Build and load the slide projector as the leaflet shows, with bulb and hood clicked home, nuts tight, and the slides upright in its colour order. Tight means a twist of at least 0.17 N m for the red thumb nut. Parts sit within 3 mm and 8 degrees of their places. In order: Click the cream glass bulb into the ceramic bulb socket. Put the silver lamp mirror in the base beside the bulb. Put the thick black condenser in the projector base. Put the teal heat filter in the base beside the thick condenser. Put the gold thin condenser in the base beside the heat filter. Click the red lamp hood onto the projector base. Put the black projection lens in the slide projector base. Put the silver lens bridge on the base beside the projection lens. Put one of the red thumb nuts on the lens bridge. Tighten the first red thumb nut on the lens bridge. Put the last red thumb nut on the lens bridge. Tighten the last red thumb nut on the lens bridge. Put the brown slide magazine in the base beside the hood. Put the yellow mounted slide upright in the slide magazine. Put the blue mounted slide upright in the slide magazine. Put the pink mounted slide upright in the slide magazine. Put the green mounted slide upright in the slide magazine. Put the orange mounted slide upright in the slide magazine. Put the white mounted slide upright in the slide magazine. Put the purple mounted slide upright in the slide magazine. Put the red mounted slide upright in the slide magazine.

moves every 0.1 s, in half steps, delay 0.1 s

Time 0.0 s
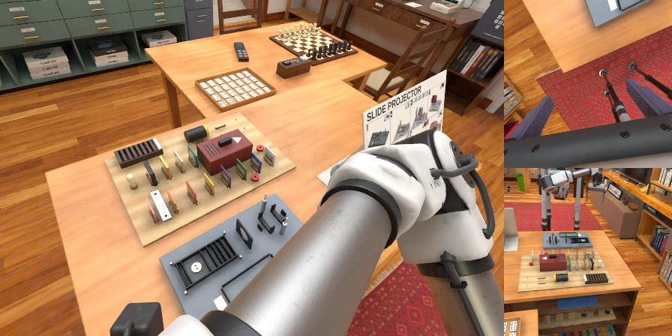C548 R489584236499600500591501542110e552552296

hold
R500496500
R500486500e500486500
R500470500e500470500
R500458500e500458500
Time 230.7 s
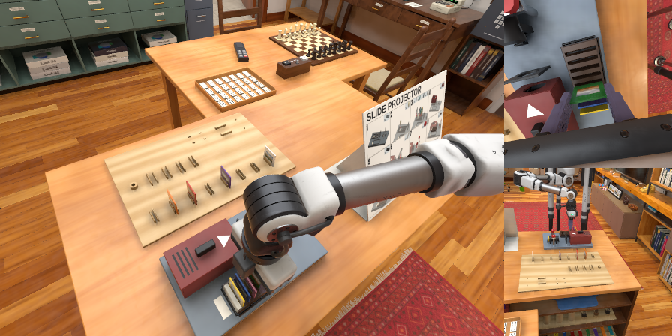C548 R510622291500600501558501418049e600552305

R501510498
R500510500
R500510500
R500510500
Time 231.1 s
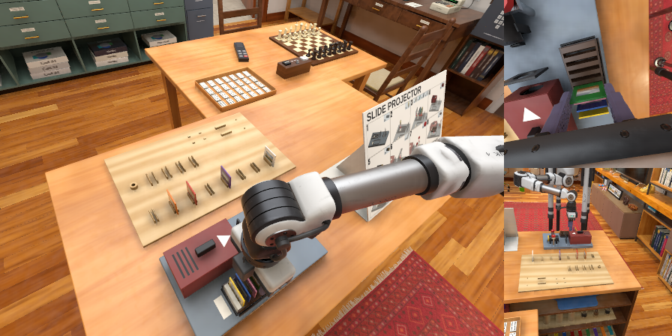C548 R511625291501600501558500418049e599553305

R500510500
R500510500
R500510500
R500510500
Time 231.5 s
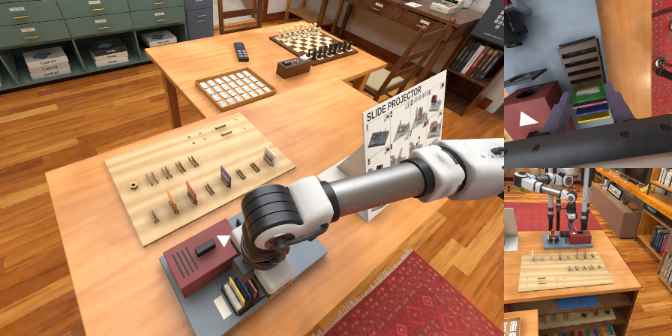C548 R511627291501600501558500418049e599554305

R498510499
R498508499
R500504500
R502502501500500500514
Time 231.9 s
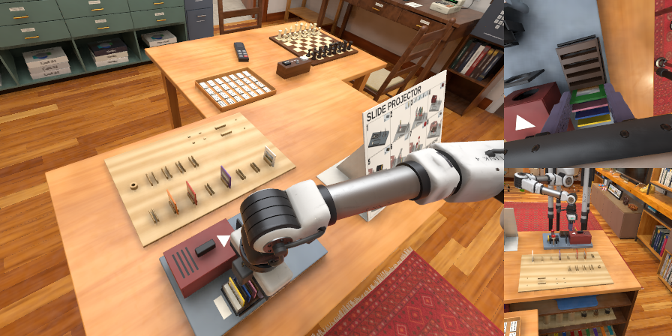C548 R510629291501600501558500418049e598555305

R502500501500500500511
hold
hold
hold
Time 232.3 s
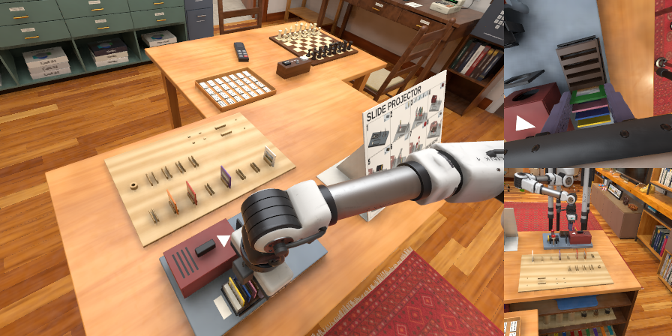C548 R511629291500600501558501418053e599555305

hold
hold
hold
hold
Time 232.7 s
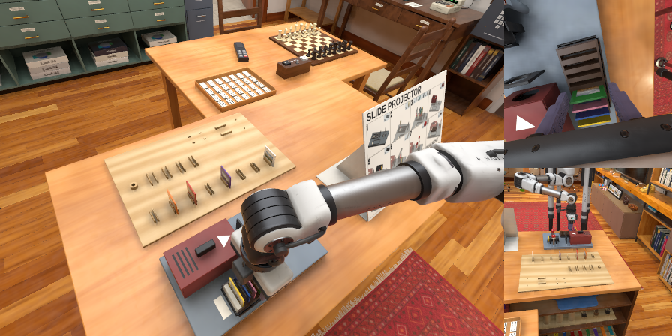C548 R511629291501600501558500418060e599555305

R500486500
R499470502500500500506e501492498
R494452508
R485446521
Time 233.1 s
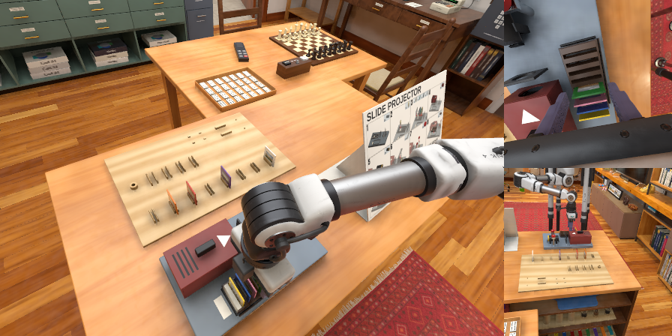C548 R510624291501600501558500418060e599554305

R467452546
R453464570
R443482583
R438494585
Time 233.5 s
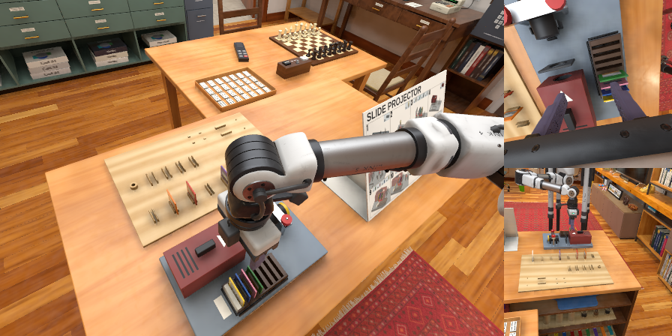C548 R503615303501600501558500418066e594549307

R433502582
R427506577
R419510570
R412510565
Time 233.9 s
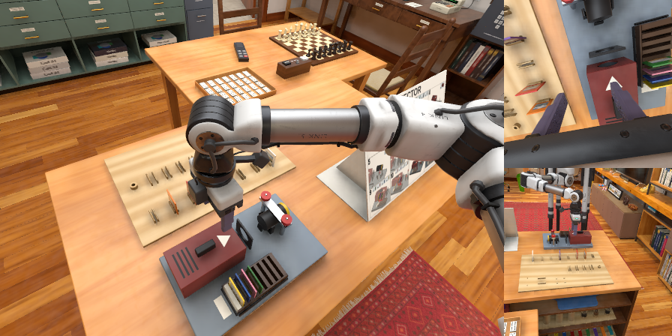C548 R487615320501600500558500418066e580550312

R411510560502498501500
R413510554
R422516547
R433524538
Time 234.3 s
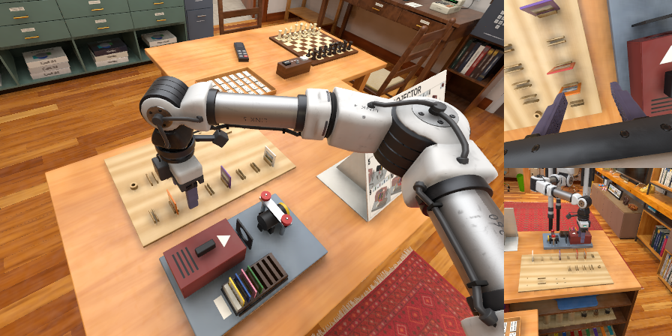C548 R468617333500600500558500419066e560552314

R452532527
R470536518
R486534509
R496526503
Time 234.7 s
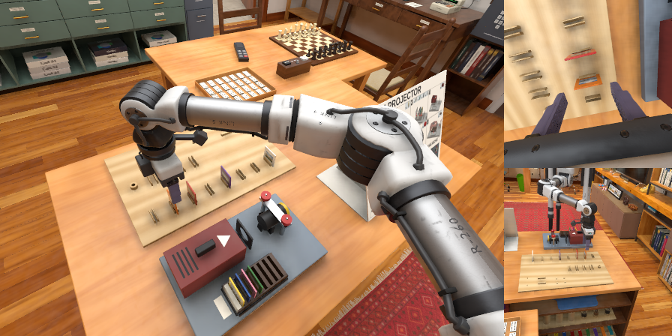C548 R459623338500600500558500419066e547556313

R500514500
hold
hold
hold
R501510498499500502500
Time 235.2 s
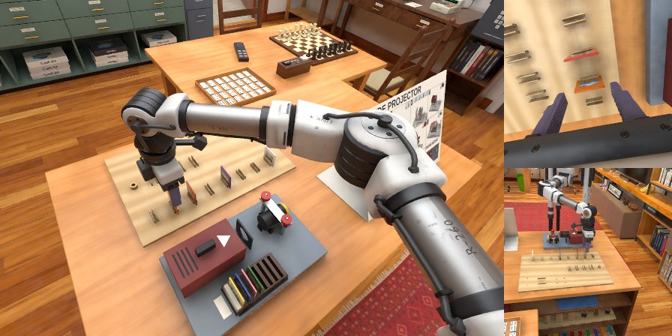C548 R459626338500600501558501419066e546558313

R500520496
R502528496
R501530498
R500524500
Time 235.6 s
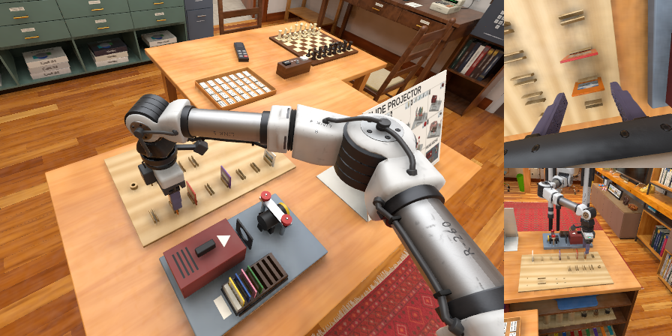C548 R459630338499600500558501419066e547560313

R498516499
R500508500
hold
hold
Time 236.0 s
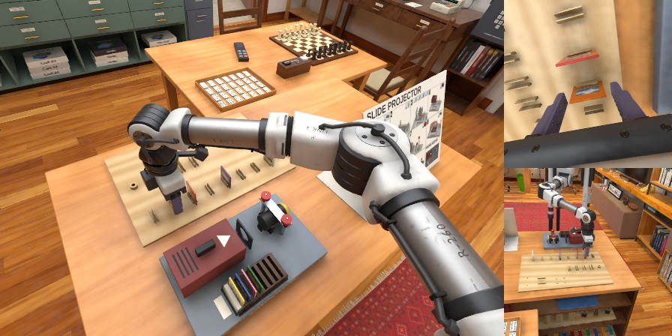C548 R459633337499600500558501419066e546562313

R500500500500500500479
hold
hold
hold
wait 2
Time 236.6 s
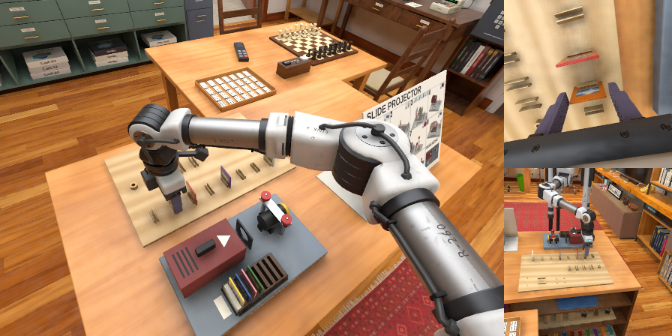C548 R459634338499600500558501419053e546562313

hold
hold
R500500500500500500495
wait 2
R500486500
R500470500
R505452496
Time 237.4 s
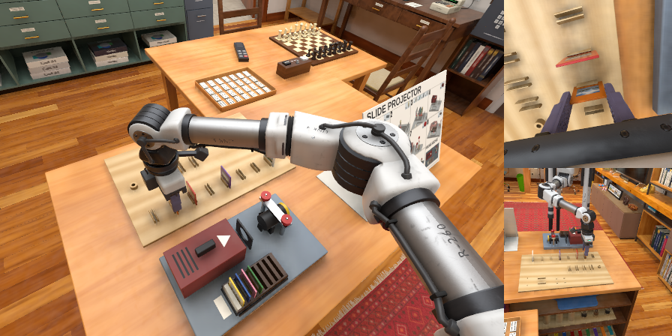C548 R459633338499600500558501419049e547561313

R513442489
R533436476e543470504
R549436462e563470504
R564446450
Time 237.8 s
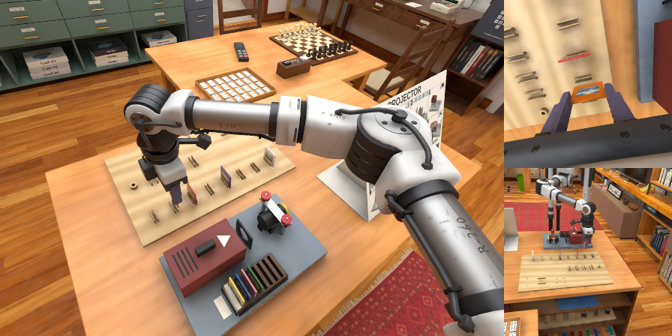C548 R463621335499600501558501419049e552555314

R571456440
R579470435
R581478434
R581484434
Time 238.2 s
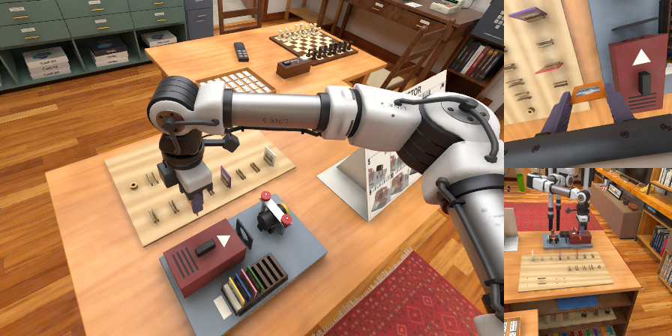C548 R478611322499600501558502419049e569549313

R580488433
R581490431
R582490432
R579496435498502499500e573500472
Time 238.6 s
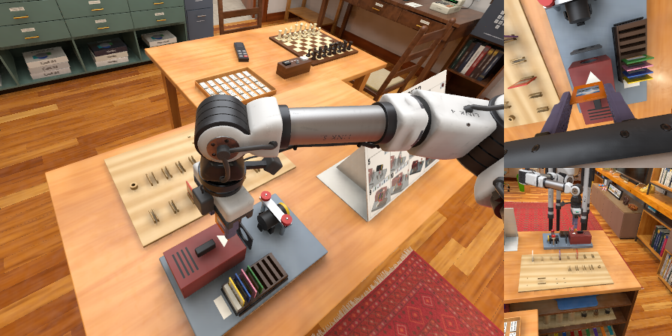C548 R495608308499600501558501419049e587546309

R573508441e568510472
R556530452
R538548466
R521552481
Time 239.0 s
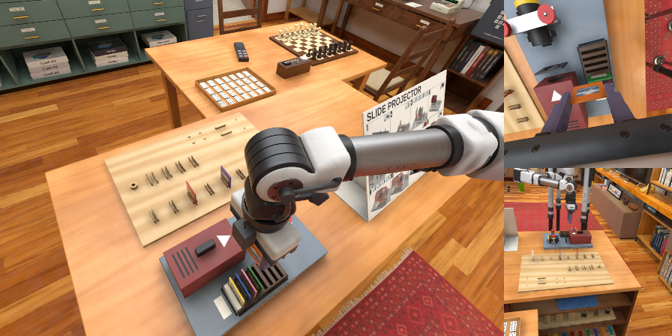C548 R510610296499600501558501418049e601547303

R508546493
R504536497
R501526498
R500512500
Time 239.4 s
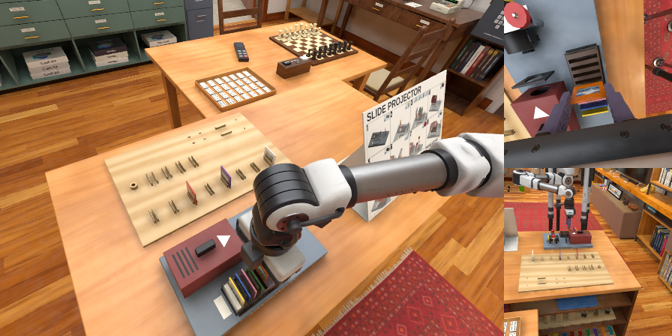C548 R513620293500600500558500418049e603552303

R500504500
hold
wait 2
R500504500
R500508500
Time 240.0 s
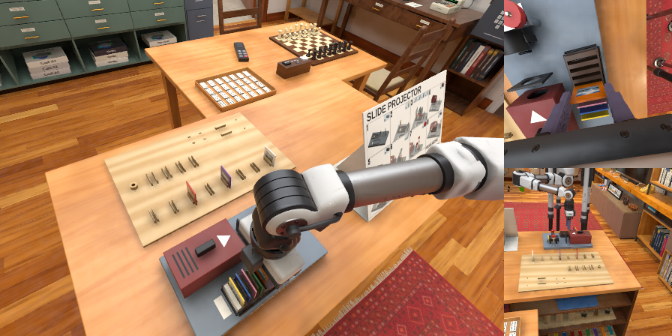C548 R513622293500600501558501418049e603553303

R500510500
R500510500
R500512500
R500512500
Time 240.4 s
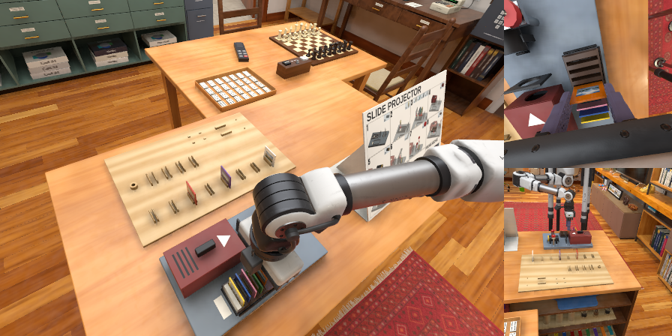C548 R513624293500600500558501418049e603554303

R500512500
R500510500
R500510500
R500510500
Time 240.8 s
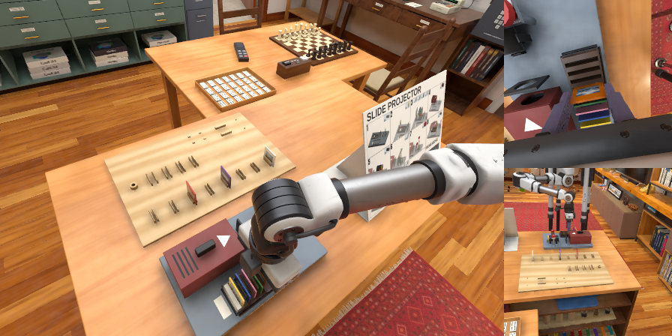C548 R513626293500600500558500418049e603555303

R500512500
R500510500
R500506500
R500502500501500498514
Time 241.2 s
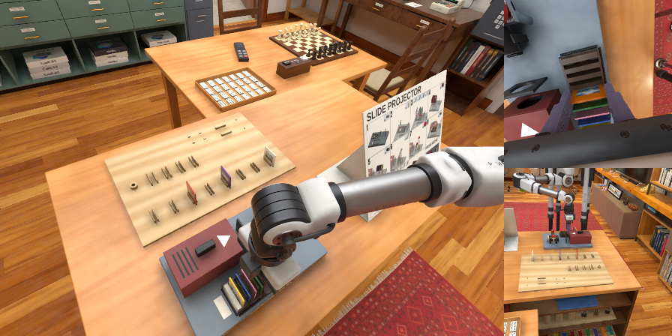C548 R513629293500600500558500418049e603556303

R500502500501500498511
hold
hold
hold
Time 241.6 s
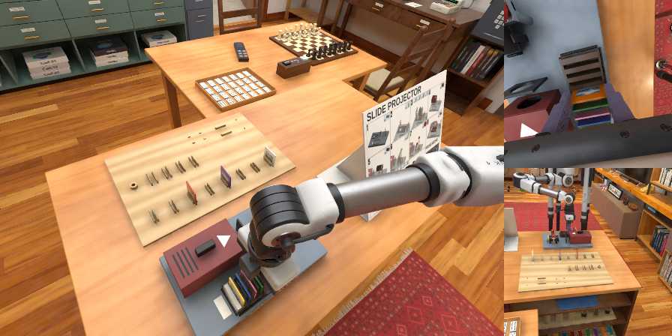C548 R513629293501600501558501418049e602556303

hold
hold
hold
hold
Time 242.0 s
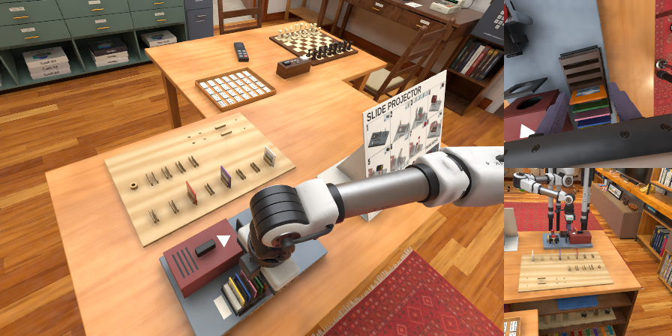C548 R513629293501600501558500418060e602556303

hold
R500484500
R499470502500500500506
R500454509
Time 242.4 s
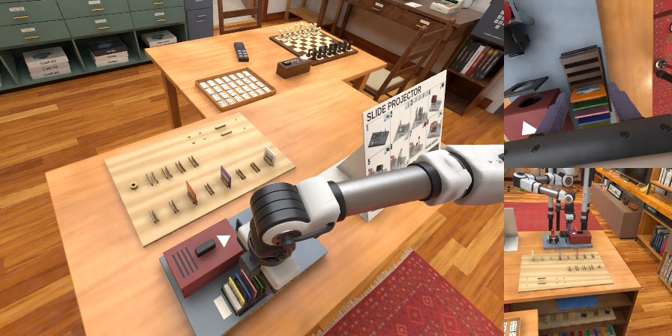C548 R513627293500600501558501418060e602555303

R502446521
R506450550
R509462579
R509478595e507500495
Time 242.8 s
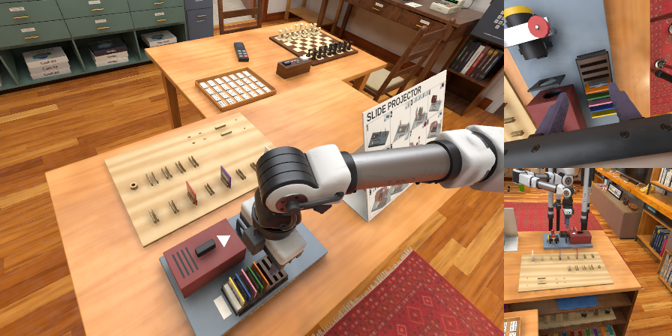C548 R514616301500600501558501418060e604549302

R510492602
R511500605
R511504605500500500500
R509506604
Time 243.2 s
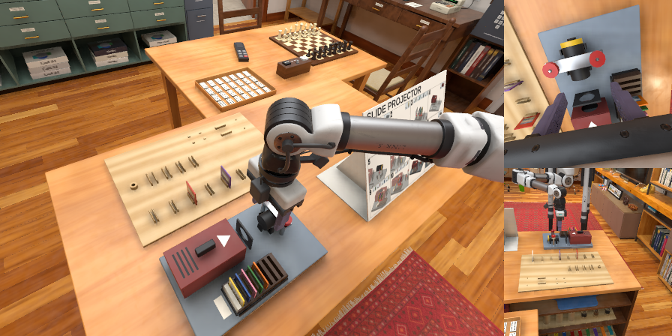C548 R517614323500600500558500418066e605550302

R509508604
R508508606502498501500
R510508607
R511506605
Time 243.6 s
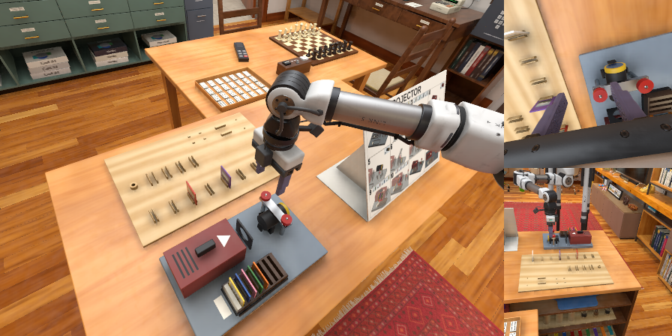C548 R519615346500600500558500419066e601552304

R509506604
R509508601
R509510597
R509516588
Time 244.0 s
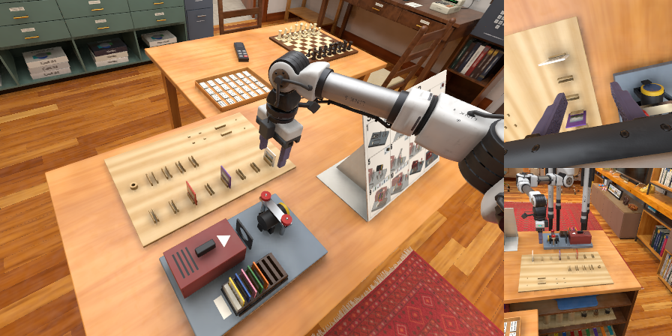C548 R521617368499600500558500419066e591554308

R507522573
R503530551
R500536531
R499532515
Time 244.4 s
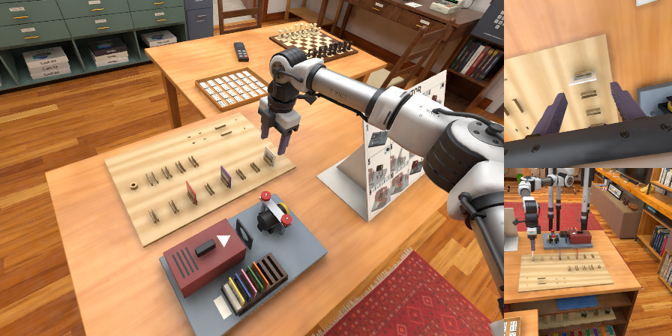C548 R523622382499600500558500419066e581557312

R500524504
R500514500500500500500
hold
hold
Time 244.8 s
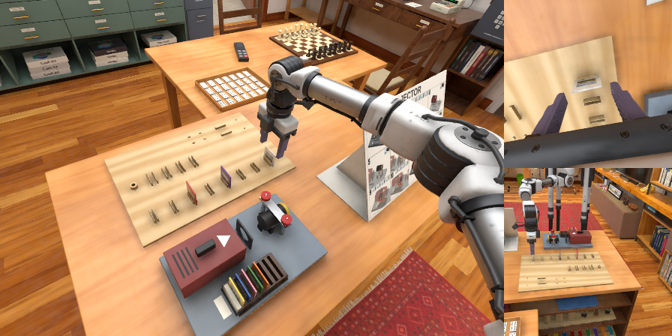C548 R523626383499600500558500419066e579560312

hold
R501508503
R502520505
R500526504
R499526502
